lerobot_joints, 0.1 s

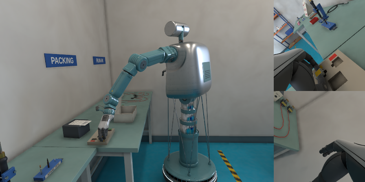R joints 76 86 -88 122 18 -62 68, 480 -480 221, 23 -39 -89, 94 -17 31, 96, tips 15 -12 123, 21 106 124, 4 106 125. L joints 55 85 -119 55 79 -35 121, 135 808 15, 5 3 -100, 54 -84 0, 5, tips 18 -32 106, 18 -61 108, 7 -45 62. Torso joints 340. Base. Camera -555 1322 421, 64 -75 -17, -77 -64 -6
{"right_j1.pos": 75.9, "right_j2.pos": 86.1, "right_j3.pos": -88.4, "right_j4.pos": 121.6, "right_j5.pos": 17.6, "right_j6.pos": -61.7, "right_j7.pos": 67.9, "right_grip.pos": 100, "right_thumb_x.pos": 15.0, "right_thumb_y.pos": -12.0, "right_thumb_z.pos": 123.1, "right_index_x.pos": 21.2, "right_index_y.pos": 105.6, "right_index_z.pos": 124.3, "right_middle_x.pos": 4.0, "right_middle_y.pos": 106.3, "right_middle_z.pos": 125.3, "left_j1.pos": 55.0, "left_j2.pos": 85.4, "left_j3.pos": -119.0, "left_j4.pos": 55.3, "left_j5.pos": 79.1, "left_j6.pos": -34.8, "left_j7.pos": 121.0, "left_grip.pos": 6, "left_thumb_x.pos": 17.6, "left_thumb_y.pos": -32.4, "left_thumb_z.pos": 106.0, "left_index_x.pos": 18.2, "left_index_y.pos": -60.8, "left_index_z.pos": 107.7, "left_middle_x.pos": 6.7, "left_middle_y.pos": -44.8, "left_middle_z.pos": 62.3, "t1.pos": 340.5, "forward.pos": 0.0, "left.pos": 0.0, "turn_left.pos": 0.0}

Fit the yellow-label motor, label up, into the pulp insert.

{"right_j1.pos": 75.9, "right_j2.pos": 86.1, "right_j3.pos": -88.4, "right_j4.pos": 121.6, "right_j5.pos": 17.5, "right_j6.pos": -61.8, "right_j7.pos": 68.0, "right_grip.pos": 100, "right_thumb_x.pos": 15.0, "right_thumb_y.pos": -12.0, "right_thumb_z.pos": 123.1, "right_index_x.pos": 21.2, "right_index_y.pos": 105.6, "right_index_z.pos": 124.3, "right_middle_x.pos": 4.0, "right_middle_y.pos": 106.3, "right_middle_z.pos": 125.3, "left_j1.pos": 54.7, "left_j2.pos": 85.1, "left_j3.pos": -119.1, "left_j4.pos": 54.9, "left_j5.pos": 79.6, "left_j6.pos": -34.5, "left_j7.pos": 120.8, "left_grip.pos": 3, "left_thumb_x.pos": 17.6, "left_thumb_y.pos": -33.4, "left_thumb_z.pos": 106.0, "left_index_x.pos": 18.2, "left_index_y.pos": -59.8, "left_index_z.pos": 107.7, "left_middle_x.pos": 6.7, "left_middle_y.pos": -44.9, "left_middle_z.pos": 62.2, "t1.pos": 340.4, "forward.pos": -0.1, "left.pos": 0.1, "turn_left.pos": 0.0}
